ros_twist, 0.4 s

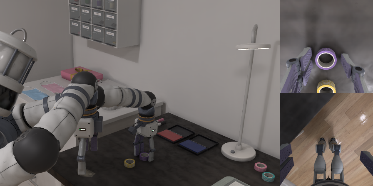R 343 22 218, 0 0 -100, 0 -100 0, 120. L 508 426 21, 0 0 -100, 70 -71 0, 57. Camera 504 -892 771, -2 94 -35, 100 3 3

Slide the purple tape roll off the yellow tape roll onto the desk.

right_twist: {linear: {x: 0.000, y: 0.000, z: 0.000}, angular: {x: 0.00, y: 0.00, z: 0.00}}
right_gripper: {position: 0.120}
left_twist: {linear: {x: -0.002, y: -0.003, z: 0.036}, angular: {x: 0.00, y: 0.00, z: 0.00}}
left_gripper: {position: 0.071}
